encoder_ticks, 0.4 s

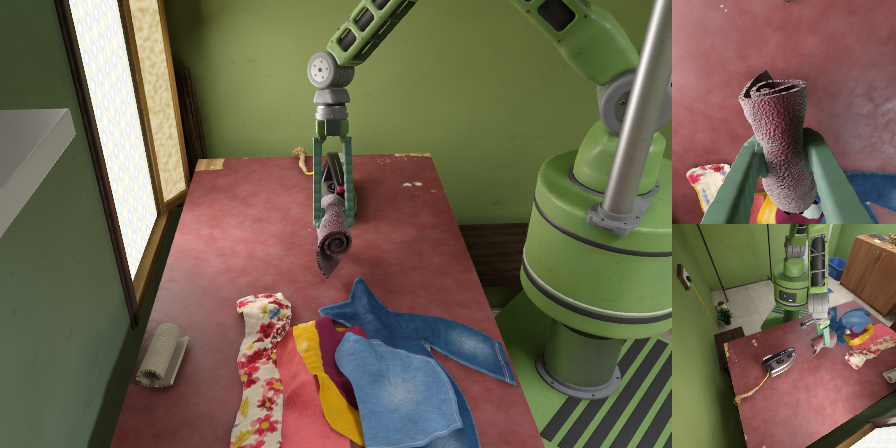R joints -26 44 97 26 48 52, 525 338 903, -24 25 -94, -71 -70 -1, 36. Torso joints 20. Camera -276 1202 1638, 57 -62 -54, -74 -67 -1
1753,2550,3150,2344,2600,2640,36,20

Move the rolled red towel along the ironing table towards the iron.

1774,2610,3103,2335,2594,2621,34,20
